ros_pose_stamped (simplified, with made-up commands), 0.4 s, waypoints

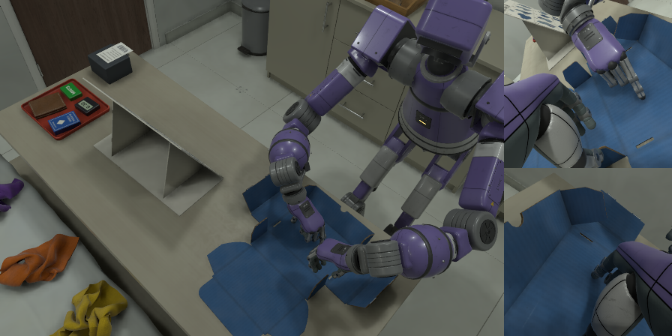R 520 -18 13, 1 0 -100, 4 100 0, 72, tips 15 -13 122, 15 105 124, 6 44 75, -10 40 66. L 605 114 101, 8 0 -100, -3 100 -1, 26, tips 15 -27 124, 21 -67 125, 3 -68 125, -13 -68 121. Base. Camera 1121 340 1121, -45 -45 -77, -73 69 3
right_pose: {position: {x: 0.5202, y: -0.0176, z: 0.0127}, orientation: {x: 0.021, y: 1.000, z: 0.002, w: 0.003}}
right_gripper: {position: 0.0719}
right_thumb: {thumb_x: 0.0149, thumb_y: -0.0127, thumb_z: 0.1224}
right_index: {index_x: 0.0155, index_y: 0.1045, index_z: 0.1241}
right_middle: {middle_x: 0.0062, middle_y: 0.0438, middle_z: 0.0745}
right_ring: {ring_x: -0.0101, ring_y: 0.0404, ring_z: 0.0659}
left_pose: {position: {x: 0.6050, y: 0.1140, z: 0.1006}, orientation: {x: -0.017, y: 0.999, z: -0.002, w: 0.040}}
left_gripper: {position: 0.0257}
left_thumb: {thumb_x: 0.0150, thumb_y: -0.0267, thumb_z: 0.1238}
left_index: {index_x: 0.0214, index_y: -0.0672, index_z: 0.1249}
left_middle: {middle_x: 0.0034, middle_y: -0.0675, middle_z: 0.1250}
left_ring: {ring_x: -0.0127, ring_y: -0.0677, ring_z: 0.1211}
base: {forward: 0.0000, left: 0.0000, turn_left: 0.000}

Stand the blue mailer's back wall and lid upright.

right_pose: {position: {x: 0.5183, y: -0.0191, z: 0.0025}, orientation: {x: 0.018, y: 1.000, z: -0.001, w: -0.001}}
right_gripper: {position: 0.0571}
right_thumb: {thumb_x: 0.0150, thumb_y: -0.0077, thumb_z: 0.1234}
right_index: {index_x: 0.0175, index_y: 0.0925, index_z: 0.1274}
right_middle: {middle_x: 0.0061, middle_y: 0.0438, middle_z: 0.0745}
right_ring: {ring_x: -0.0101, ring_y: 0.0404, ring_z: 0.0660}
left_pose: {position: {x: 0.6120, y: 0.1143, z: 0.0968}, orientation: {x: -0.018, y: 0.999, z: -0.001, w: 0.043}}
left_gripper: {position: 0.0255}
left_thumb: {thumb_x: 0.0156, thumb_y: -0.0268, thumb_z: 0.1238}
left_index: {index_x: 0.0214, index_y: -0.0673, index_z: 0.1248}
left_middle: {middle_x: 0.0034, middle_y: -0.0669, middle_z: 0.1249}
left_ring: {ring_x: -0.0127, ring_y: -0.0671, ring_z: 0.1211}
base: {forward: 0.0000, left: -0.0001, turn_left: 0.000}
